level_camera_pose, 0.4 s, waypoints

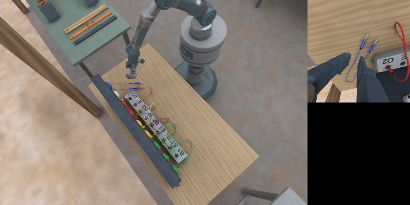R -274 1273 708, -18 97 -14, 11 -12 -99, 23. Base. Camera 1382, -9 93 36, 100 9 0
R431818427482597486511488401023 B500500500

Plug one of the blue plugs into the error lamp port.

R435831422499598482501482402023
